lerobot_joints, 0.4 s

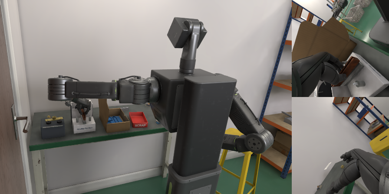R joints -57 15 -7 128 63 43 35, 289 -261 89, 96 28 5, 28 -96 4, 81, tips 13 -10 103, 18 89 104, 3 90 105, -11 90 102, -24 88 86. L joints 89 76 -107 89 131 -55 -103, 490 370 107, 30 0 -95, 2 100 0, 8, tips 13 -29 104, 20 -49 106, 6 -49 106, -8 -33 51, -18 -33 46. Torso joints 717. Base. Camera -693 540 653, 85 -41 -34, -40 -91 8
{"right_j1.pos": -56.5, "right_j2.pos": 15.2, "right_j3.pos": -6.7, "right_j4.pos": 128.2, "right_j5.pos": 63.3, "right_j6.pos": 42.8, "right_j7.pos": 34.8, "right_grip.pos": 100, "right_thumb_x.pos": 12.6, "right_thumb_y.pos": -10.4, "right_thumb_z.pos": 103.3, "right_index_x.pos": 17.7, "right_index_y.pos": 89.0, "right_index_z.pos": 104.3, "right_middle_x.pos": 3.3, "right_middle_y.pos": 89.7, "right_middle_z.pos": 105.3, "right_ring_x.pos": -10.5, "right_ring_y.pos": 89.9, "right_ring_z.pos": 102.2, "right_little_x.pos": -23.6, "right_little_y.pos": 87.9, "right_little_z.pos": 85.7, "left_j1.pos": 89.4, "left_j2.pos": 75.8, "left_j3.pos": -106.8, "left_j4.pos": 88.8, "left_j5.pos": 131.0, "left_j6.pos": -55.0, "left_j7.pos": -102.7, "left_grip.pos": 9, "left_thumb_x.pos": 12.7, "left_thumb_y.pos": -28.9, "left_thumb_z.pos": 104.0, "left_index_x.pos": 20.3, "left_index_y.pos": -48.8, "left_index_z.pos": 105.6, "left_middle_x.pos": 5.5, "left_middle_y.pos": -49.3, "left_middle_z.pos": 105.5, "left_ring_x.pos": -8.3, "left_ring_y.pos": -33.5, "left_ring_z.pos": 50.6, "left_little_x.pos": -17.8, "left_little_y.pos": -33.1, "left_little_z.pos": 45.7, "t1.pos": 717.1, "forward.pos": 0.0, "left.pos": 0.0, "turn_left.pos": 0.0}

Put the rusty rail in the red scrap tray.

{"right_j1.pos": -56.5, "right_j2.pos": 15.2, "right_j3.pos": -6.7, "right_j4.pos": 128.2, "right_j5.pos": 63.4, "right_j6.pos": 42.7, "right_j7.pos": 34.8, "right_grip.pos": 100, "right_thumb_x.pos": 12.5, "right_thumb_y.pos": -10.3, "right_thumb_z.pos": 103.3, "right_index_x.pos": 17.8, "right_index_y.pos": 89.0, "right_index_z.pos": 104.3, "right_middle_x.pos": 3.3, "right_middle_y.pos": 89.6, "right_middle_z.pos": 105.3, "right_ring_x.pos": -10.6, "right_ring_y.pos": 89.9, "right_ring_z.pos": 102.2, "right_little_x.pos": -23.6, "right_little_y.pos": 87.8, "right_little_z.pos": 85.8, "left_j1.pos": 96.9, "left_j2.pos": 85.3, "left_j3.pos": -100.8, "left_j4.pos": 104.4, "left_j5.pos": 123.7, "left_j6.pos": -62.3, "left_j7.pos": -87.7, "left_grip.pos": 0, "left_thumb_x.pos": 13.6, "left_thumb_y.pos": -40.4, "left_thumb_z.pos": 99.9, "left_index_x.pos": 18.9, "left_index_y.pos": -42.2, "left_index_z.pos": 103.3, "left_middle_x.pos": 4.8, "left_middle_y.pos": -43.9, "left_middle_z.pos": 103.0, "left_ring_x.pos": -8.3, "left_ring_y.pos": -34.0, "left_ring_z.pos": 48.5, "left_little_x.pos": -17.8, "left_little_y.pos": -34.2, "left_little_z.pos": 42.9, "t1.pos": 717.2, "forward.pos": 0.1, "left.pos": 0.0, "turn_left.pos": 0.0}
